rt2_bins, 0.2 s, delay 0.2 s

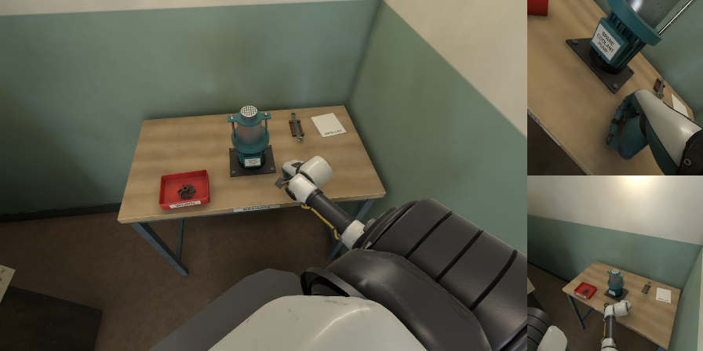R 400 -417 -5, 0 0 -100, 97 -25 0, 2, tips 18 34 106, 18 58 107, 6 44 71, -10 40 63, -21 39 57. Base. Head -36 54. Camera 52 -48 732, 48 -35 -81, -59 -81 0

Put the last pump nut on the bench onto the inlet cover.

0 128 128 133 128 128 128 255 127 128 128 128 128 128 128 128 126 128 128 126 128 128 127 128 128 128 128 128
